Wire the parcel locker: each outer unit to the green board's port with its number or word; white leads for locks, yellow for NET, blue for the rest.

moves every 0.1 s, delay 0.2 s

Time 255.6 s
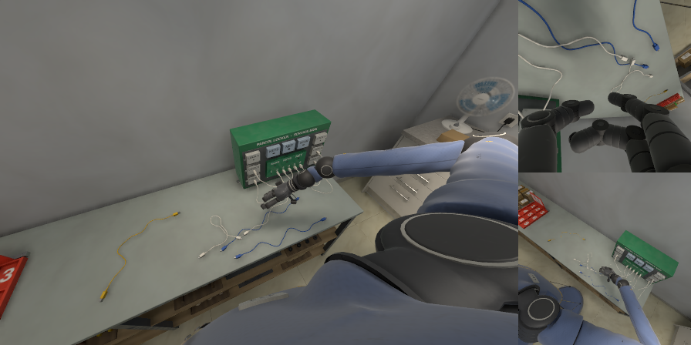C547 R505686369430572499464464414001t500472670i515515678m485475619e661579343 E476547

R454508469500485499500e465523529
R454509468500485499500e461525528
R454508468500485499500e458524528
R455509468500486499500e455523527
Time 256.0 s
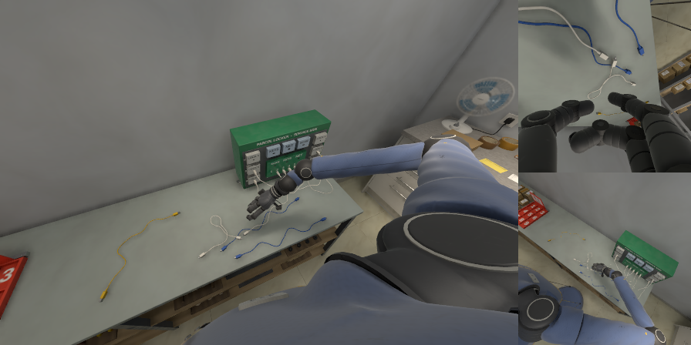C547 R489690358432572486480464409001t500472670i515515678m485475619e649587353 E476547

R455509468500486499500e452522526
R455509469501485499500e449521525
R454510468501485499500e445521524
R455513468500486499500e444521521
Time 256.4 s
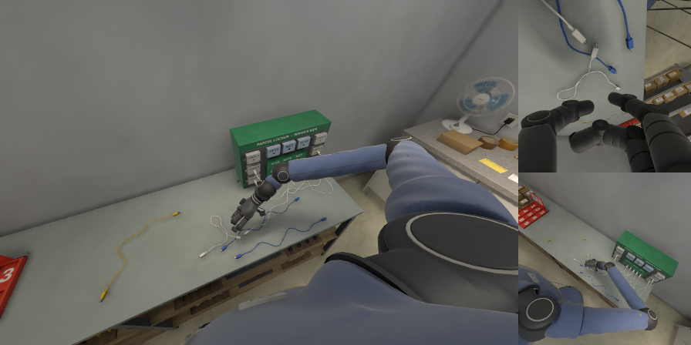C547 R470694345437573472500464407001t500472670i515515678m485475619e630598364 E476547

R456514469500486499500e441519519
R458517471501487499500
R461521472501488499500
R468524476500491499500
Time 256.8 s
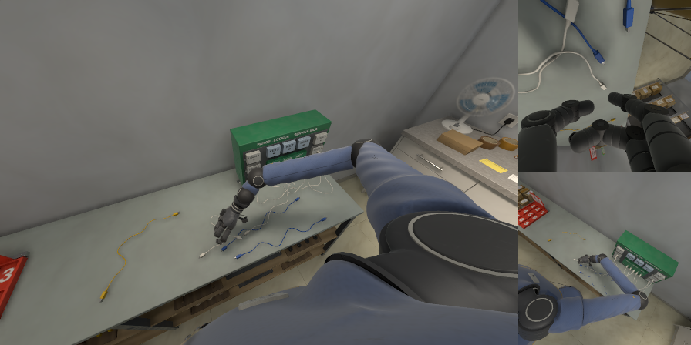C547 R452700332445573460519464408001t500472670i515515678m485475619e606606374 E476547

R475523482500494499500
R485519489
R492513494501499500500
R497506497
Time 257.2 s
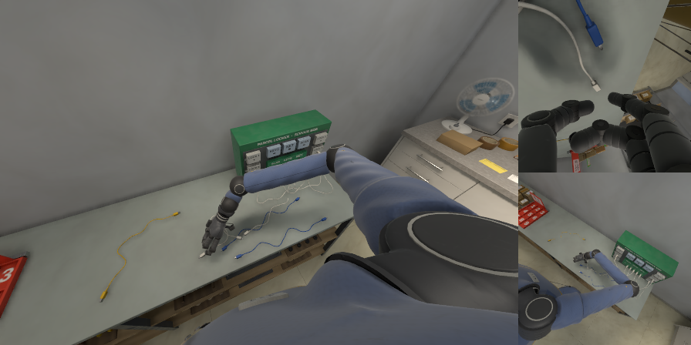C547 R440710323451574454530464412001t500472670i515515678m485475619e586615376 E476547

hold
R500500499
hold
hold
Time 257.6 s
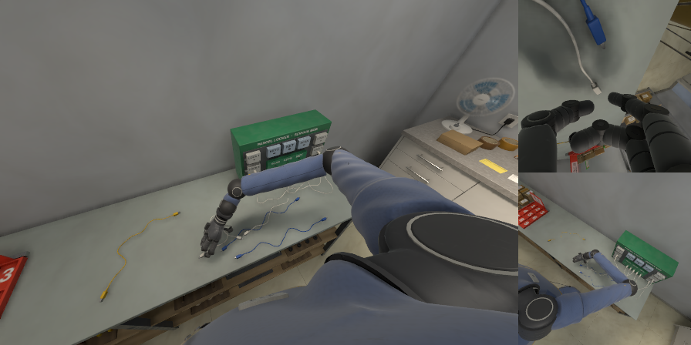C547 R438713322451574454530465411001t500472670i515515678m485475619e583617376 E476547

hold
hold
R500500500
hold
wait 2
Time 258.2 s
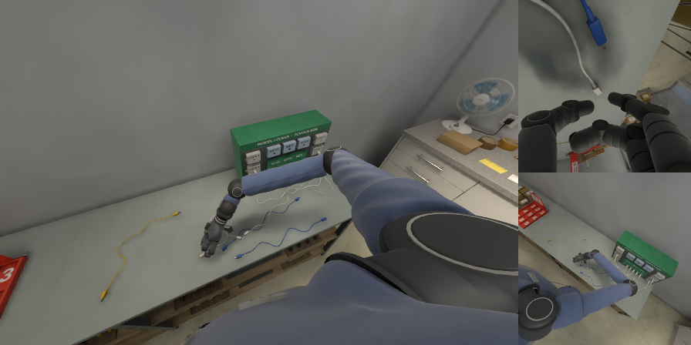C547 R439714322451574454530465411001t500472670i515515678m485475619e583617376 E476547

R497502497
R495506495500499500500
R494511494500498500500
R495514495500498500500
R496514496
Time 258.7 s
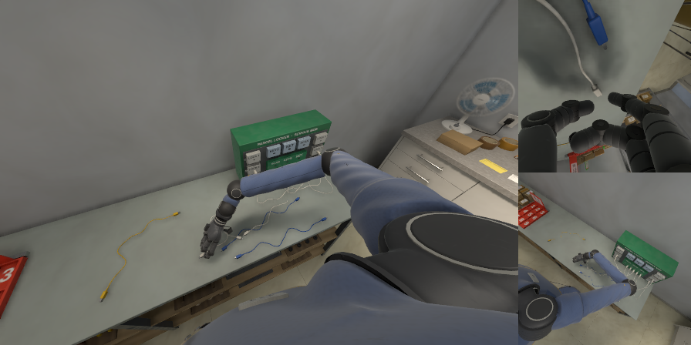C547 R438716321452574453531464412001t500472670i515515678m485475619e582618375 E476547

R499512498e496502499
R500508499e498500500
R500504499e499501500
hold
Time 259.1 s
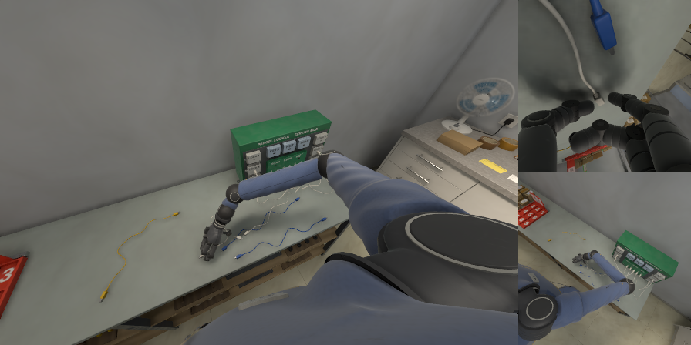C547 R437722320452574452532464412001t500472670i515515678m485475619e578621374 E476547

hold
R500499499
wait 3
Rt500508500i500481491
hold
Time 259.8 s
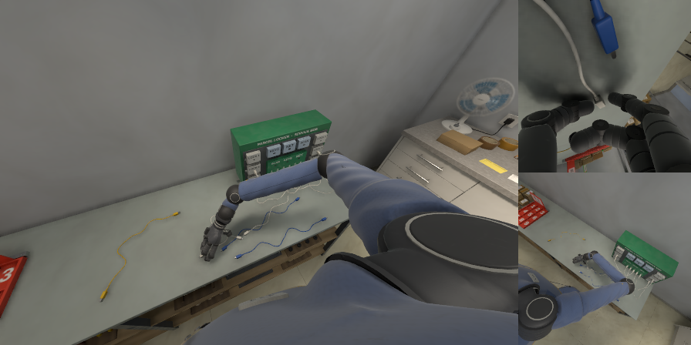C547 R437722320452574453532464412001t500472670i515515678m485475619e579621374 E476547

Ri500483491
Rt500506497i500486491
Rt500508496i500482489
hold
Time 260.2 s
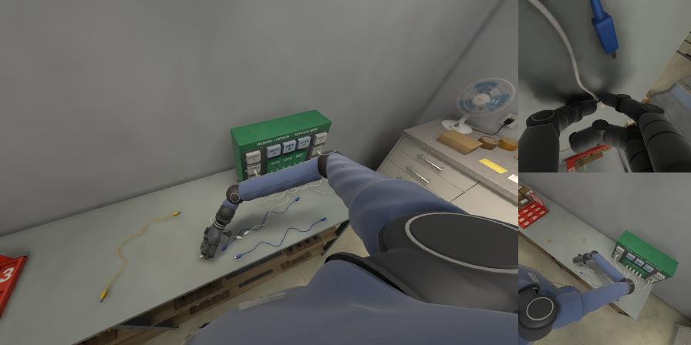C547 R437722320452574453532464412000t500476671i515503672m485475619e579621374 E476547

Rt500509495
Rt500510495i500484490
Rt500511495
hold
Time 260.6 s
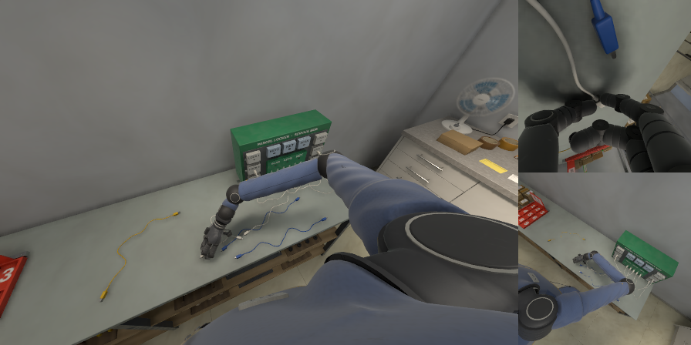C547 R437722320452574453532464412000t500476669i515502671m485475619e579621374 E476547

hold
R500493500
R501485501
R503473503
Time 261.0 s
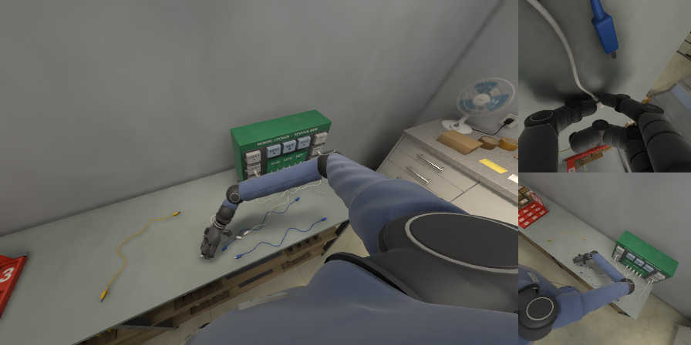C547 R437721320452574453532464412000t500476669i515502671m485475619e579621374 E476547

R505462504500499500500
R506452505
R507445506
R507443507e513468512
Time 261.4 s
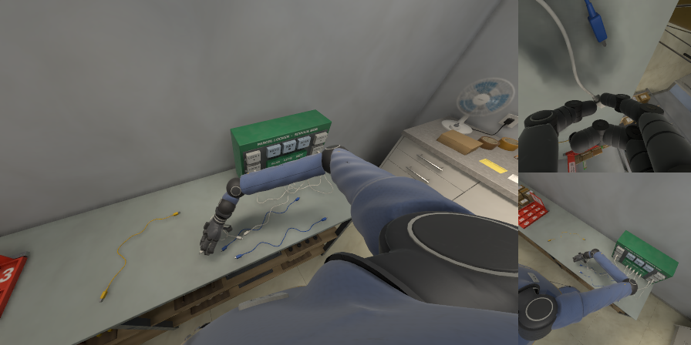C547 R439707323452574453532465412000t500476669i515502671m485475619e583614378 E476547

R507443507e511466512
R507443507e511467511
R507443506e512470509
R507442507e512467509
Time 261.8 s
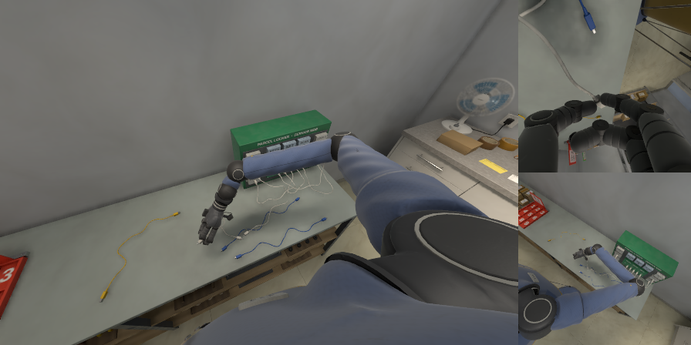C547 R442686326452574453532465412000t500476669i515502671m485475619e587604381 E476547

R506442506
R506442506
R506443506500500501500
R504442506502500503500
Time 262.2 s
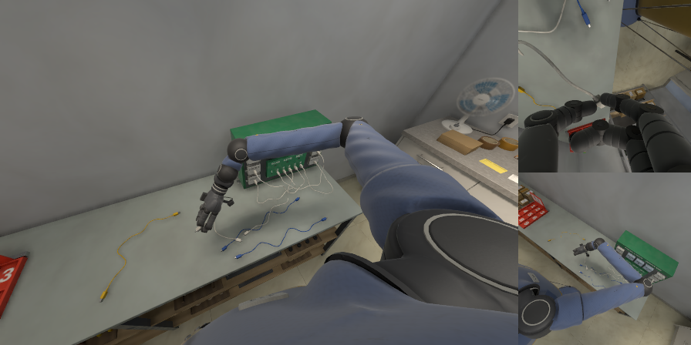C547 R445662329452574453532465412000t500476669i515502671m485475619e591590385 E476547

R502443506505501505500e517470502
R499443506507502508500e518471500
R495443506508502511500e521477497
R490444505509503512500e519481497
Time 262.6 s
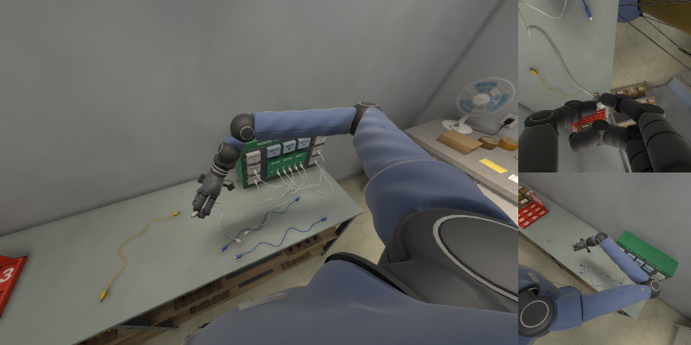C547 R446635333446574459532473409000t500476669i515502671m485475619e599574387 E476547

R486445504509503513500
R480448505508504513500
R474450505507504513500
R468454504505504513500
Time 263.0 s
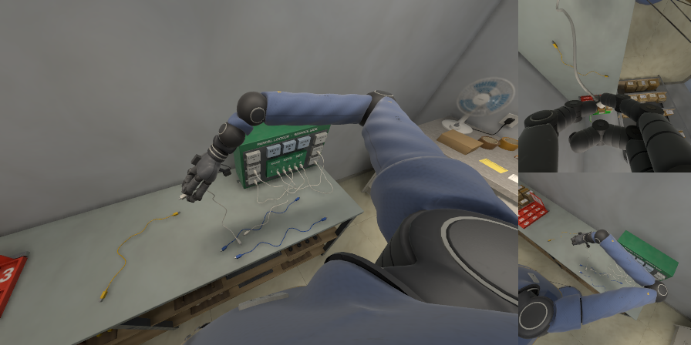C547 R442614336433568470532489406000t500476669i515502671m485475619e602568387 E476547

R464457504504504513500e488498503
R460461504502505512500e482500505
R456464503501505511500e476503507
R453469503500505510500e472508508
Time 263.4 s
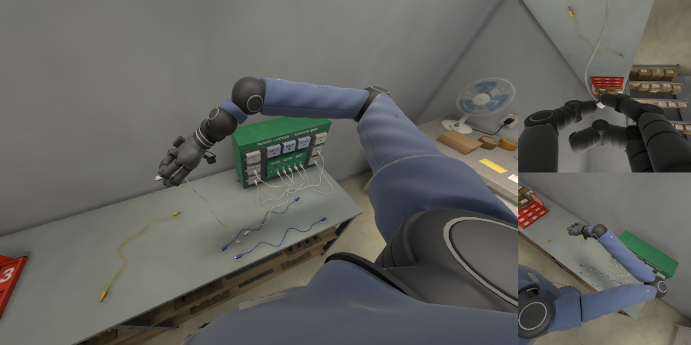C547 R425594339420556480526502403000t500476669i515502671m485475619e595565389 E476547

R451470503498505510500e467510506
R450475504497506509500e464513505
R450480506497507509500e465514504
R456489510496508507500e471517502
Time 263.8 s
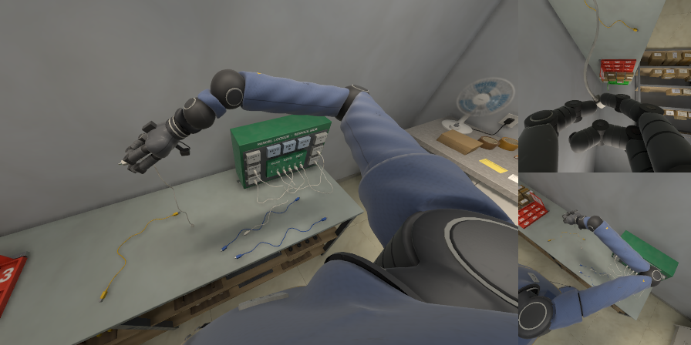C547 R408582341412546484520503402000t500476669i515502671m485475619e583566392 E476547

R467499515495509505500
R485511520495510504500
R502524522496511502500
R520532521496512500500
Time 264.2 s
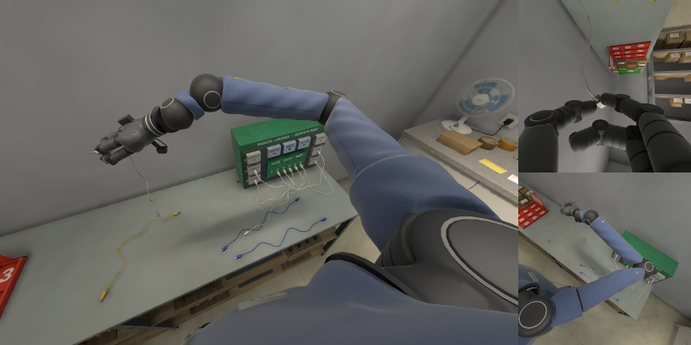C547 R392580348407537493507498400000t500476669i515502671m485475619e570573393 E476547

R531536518496512499500
R537538516496511499500e544522486
R539538514497511498500
R539536513497511498500
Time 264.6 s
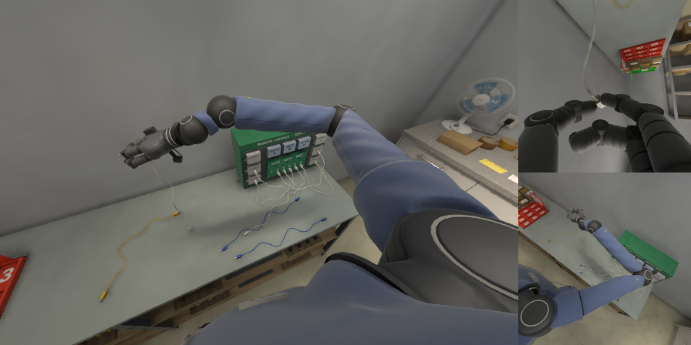C547 R401592356407537504492492401000t500476669i515502671m485475619e579581390 E476547

R539535512496511498500
R541535512496511498500
R542535513496512497500e545510480
R543533512496512497500e544505480
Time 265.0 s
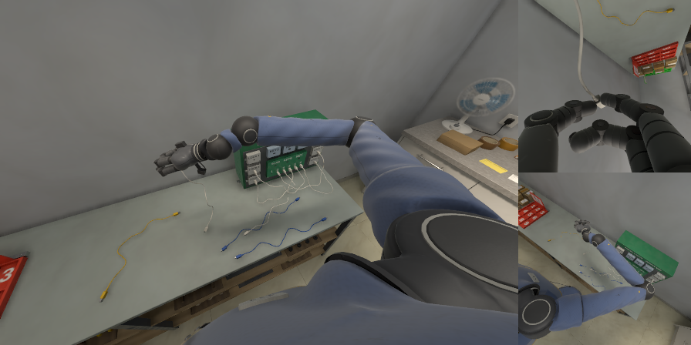C547 R418608363410540517476487404000t500476669i515502671m485475619e596589384 E476547

R543532511496512497500
R543531511496513497500
R544530511497513497500
R545530510497513496500
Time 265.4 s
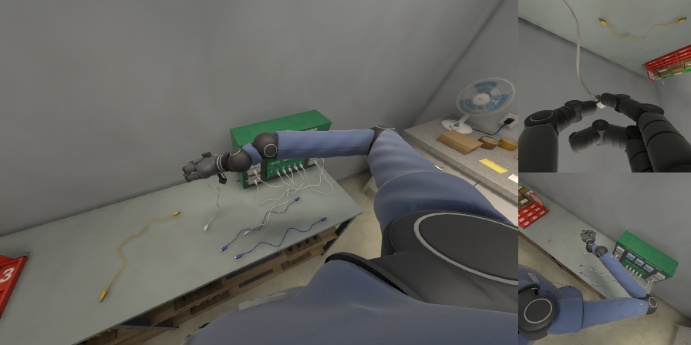C547 R436623369416545530459483410000t500476669i515502671m485475619e614593375 E476547

R546529509497513496500e538497477
R546528508496513496500
R547526508497514496500
R547525508497514496500
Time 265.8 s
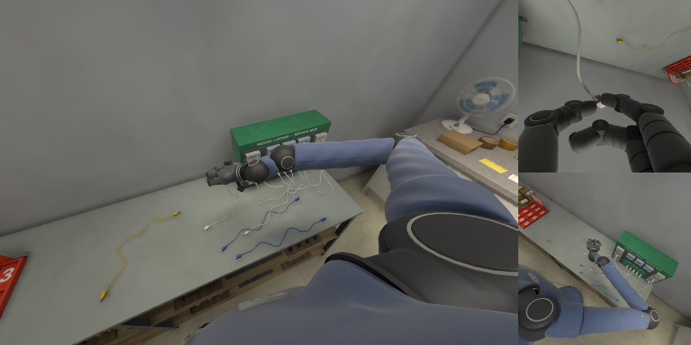C547 R456635374425551542442481420000t500476669i515502671m485475619e629595366 E476547

R548525507497514496500
R549523507498514495500e531489478
R549522507498514495500
R549522507498514495500
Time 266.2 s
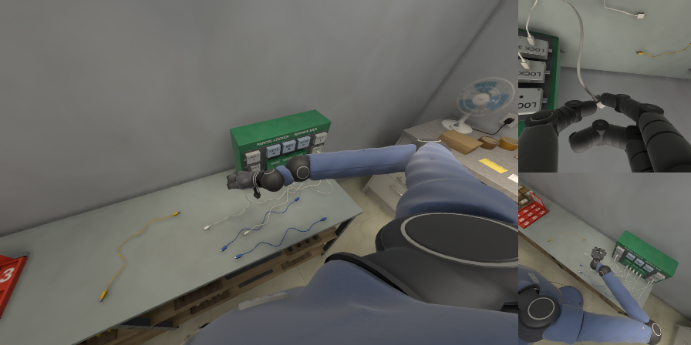C547 R477647378437557553427481435000t500476669i515502671m485475619e643593356 E476547

R549522506498514495500
R550521506498514495500
R549522507499514494500
R548523509499514494500
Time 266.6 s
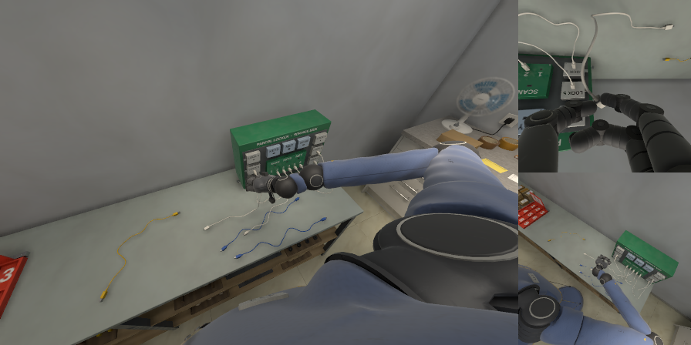C547 R501658382455563563413485453000t500476669i515502671m485475619e656588345 E476547

R547524511499515494500e514491487
R545526514500515494500e509493491
R541529517500515493500e505501494
R535532521501515494500e498509498
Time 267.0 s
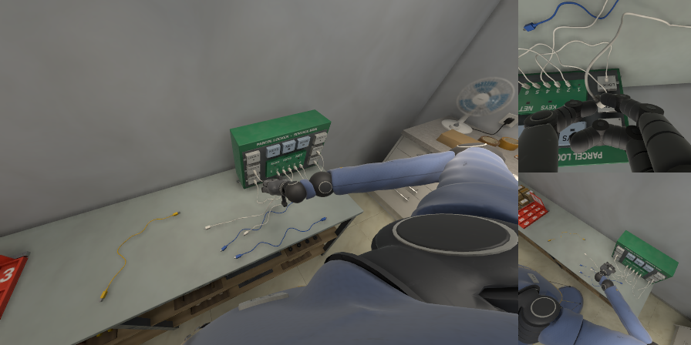C546 R520667387472567569405491470000t500476669i515502671m485475619e661586341 E476547

R526533526501515495500
R514535532502514495500
R502535536502512496500
R492533539502509498500
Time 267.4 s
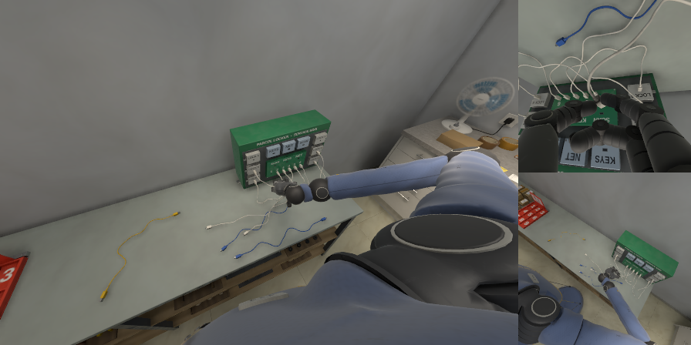C546 R535683400495567574400500493000t500476669i515502671m485475619e658592342 E476547

R485530540502507499500
R482523538502504499500
R483517534
R486509526
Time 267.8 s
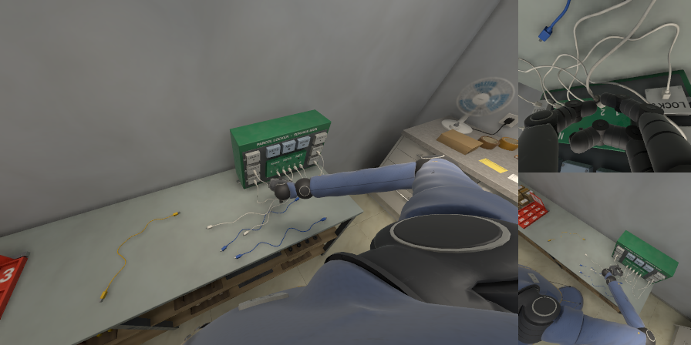C547 R532696415504566575400502503000t500476669i515502671m485475619e649602346 E476547

R490505515
R494500507
hold
hold
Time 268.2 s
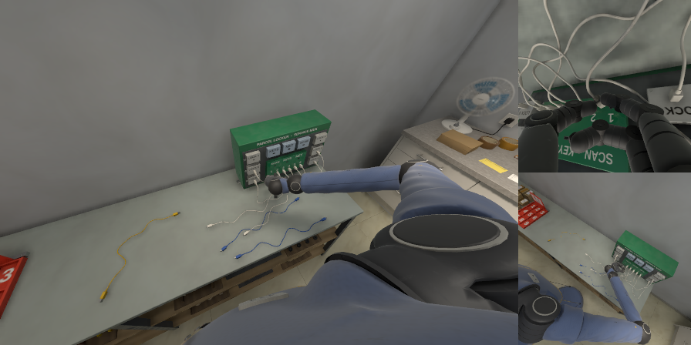C547 R527700425504565576400502504000t500476669i515502671m485475619e642610348 E476547

hold
hold
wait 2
R498499501
R496500504
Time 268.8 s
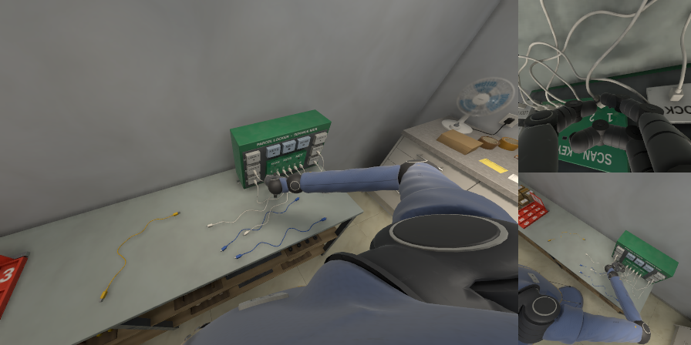C547 R527700425504565576400502503000t500476669i515502671m485475619e642610348 E476547

R494500507
R493501508
R494500508500499500500
R496499507
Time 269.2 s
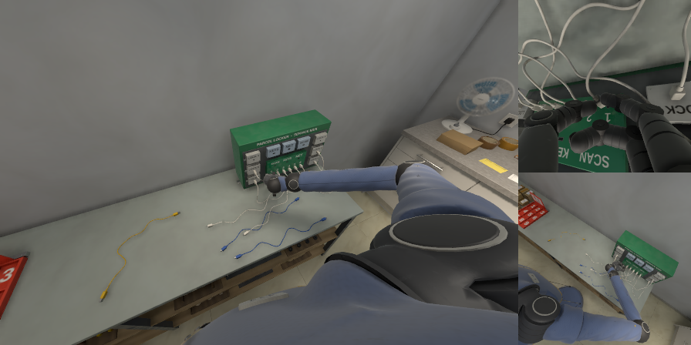C547 R525700428504565576400502503000t500476669i515502671m485475619e641611349 E476547

R498498505
R498499503
R498499502
R498499502
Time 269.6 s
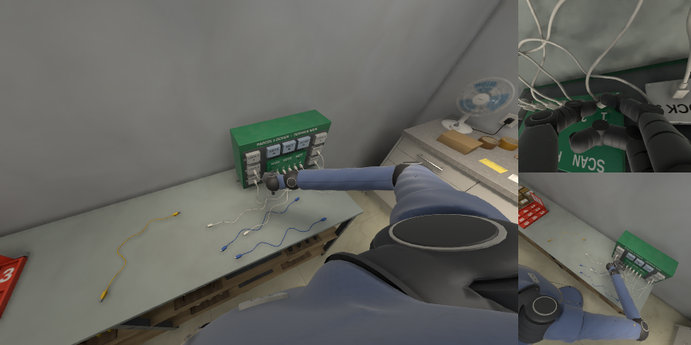C547 R524701431503565576400502503000t500476669i515502671m485475619e639612349 E476547

hold
hold
hold
hold
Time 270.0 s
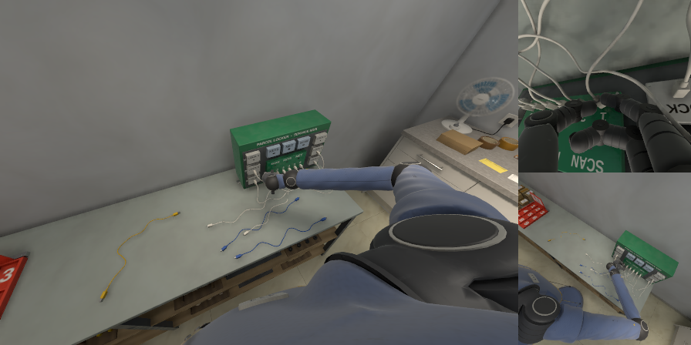C547 R524701431503565576400502503000t500476669i515502671m485475619e638613349 E476547

hold
Rt500515499
Rt500520497
R499498501500500500500
hold
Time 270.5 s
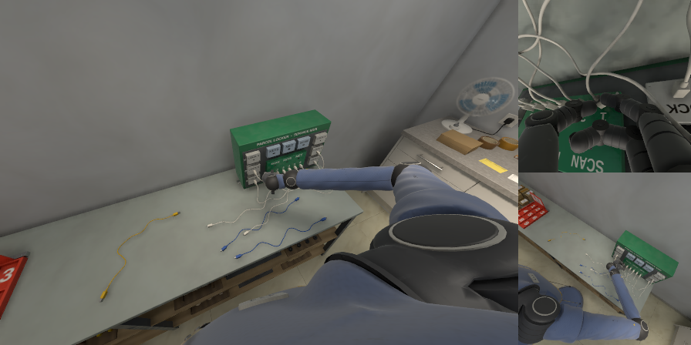C547 R524701431504565576400502503000t500477670i515502671m485475619e638613349 E476547

Ri500480489
Ri500479488
hold
hold
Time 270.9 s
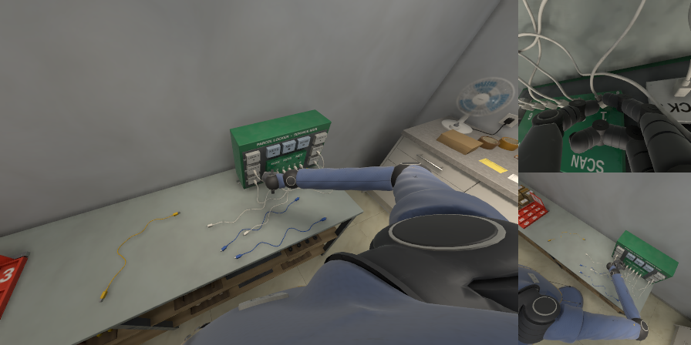C547 R524701432504565576400502503000t500480672i515505672m485475619e638613349 E476547

hold
hold
hold
hold
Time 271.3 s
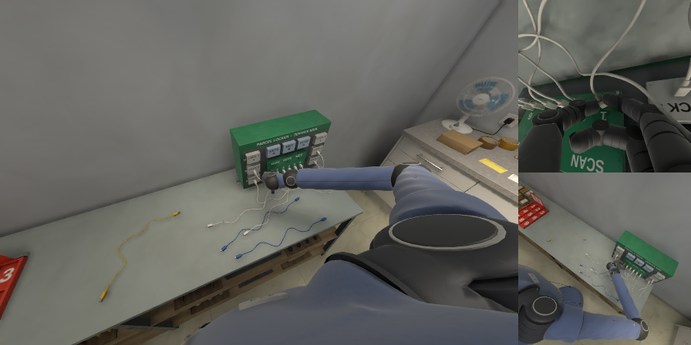C547 R524701432504565576400502503000t500480672i515505672m485475619e638613349 E476547

hold
hold
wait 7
R499499500499498499500
R499499502498497499500
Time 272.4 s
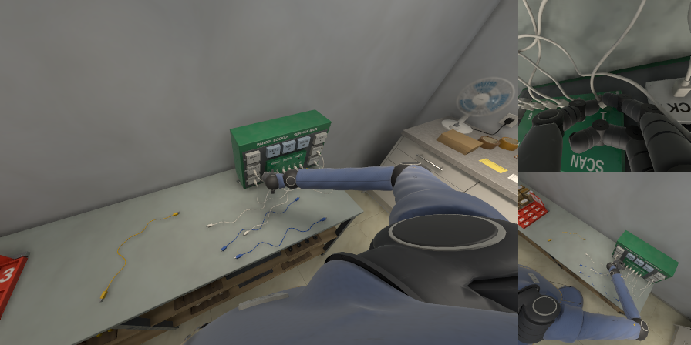C547 R524701432504565576400502503000t500480673i515505672m485475619e638613349 E476547

R499499504498498500500
R499499504
R498500505
R497500506500500500500
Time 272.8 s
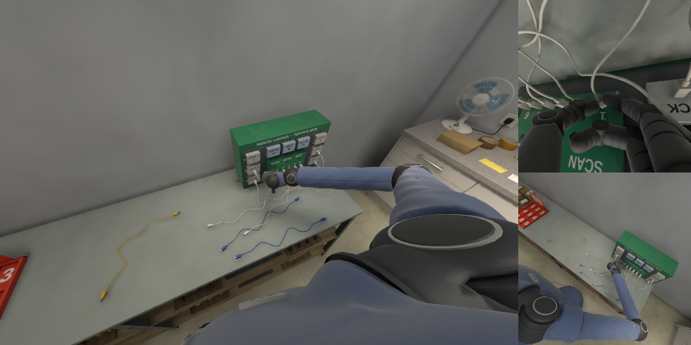C546 R524701433502567574400503500000t500480672i515505672m485475619e639615348 E476547

hold
hold
hold
R499499501
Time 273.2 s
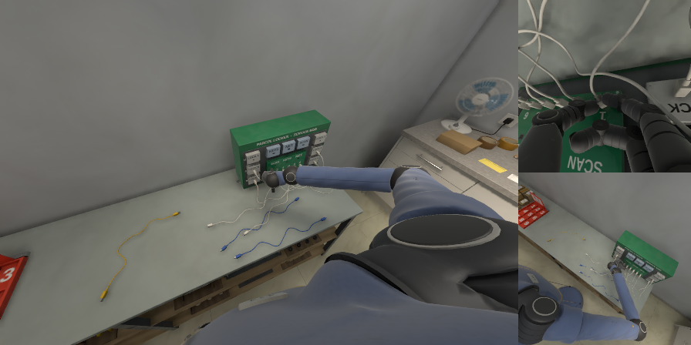C546 R523701433502567574400504500000t500480672i515504672m485475619e638616348 E476547

R500498498
R500499498
hold
hold
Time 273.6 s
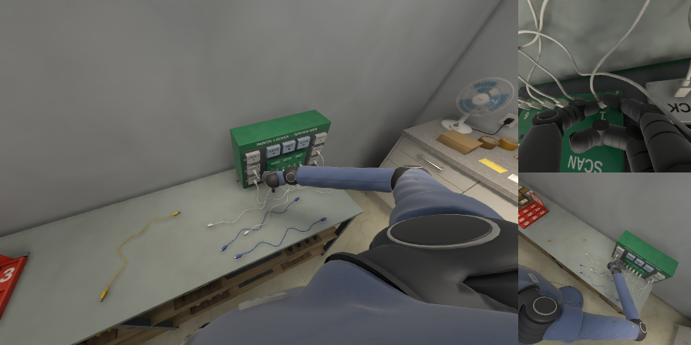C547 R524701432502567574400503500000t500480672i515504672m485475619e639615347 E476547

Rt500500499i500502502
Rt500483500i500514507
Rt500487498i500516507
Rt500487498i500515507
R500497499t500498497i500502502
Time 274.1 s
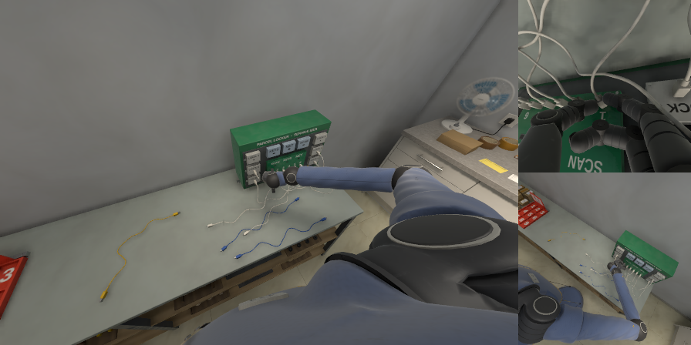C547 R524701432502567574400503500000t500472672i515511676m485475619e639615348 E476547

Rt500504499i500495499
Rt500506500i500489497
Rt500505500i500494498
hold
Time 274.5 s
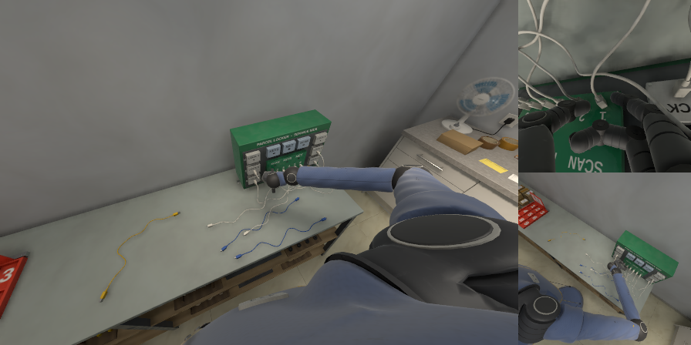C547 R524701432502567574400503500007t500467670i515518680m485475619e639615347 E476547

hold
R499494494i500501500
R500489488
R501481480
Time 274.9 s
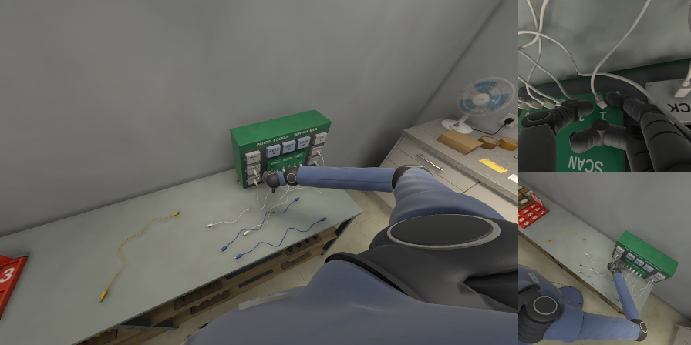C547 R524700431502567574400503500000t500471670i515512678m485475619e639615347 E476547

R502474473500499500500
R505468467499496500500
R506465464498493500500
R503466463497490501500
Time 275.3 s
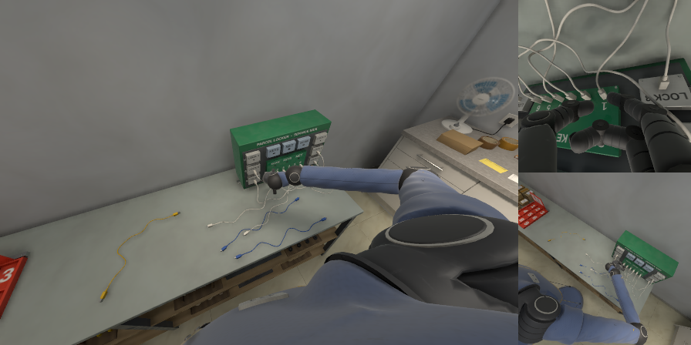C547 R525690421500568574400503497000t500471670i515513678m485475619e645614342 E476547

R499471464496486501500
R490479465495483501500
R481487467494482502500
R472495469494482502500
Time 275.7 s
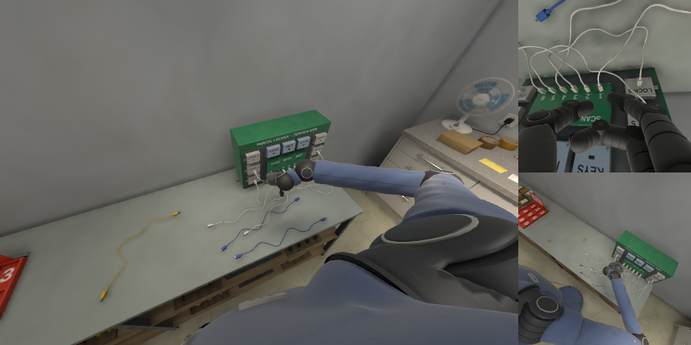C547 R525679408488570570402501481000t500471670i515513678m485475619e652610337 E476547

R465500472494481502500
R461504474494481502500e496501505
R460507476494481502500e493504507
R460509478494481502500
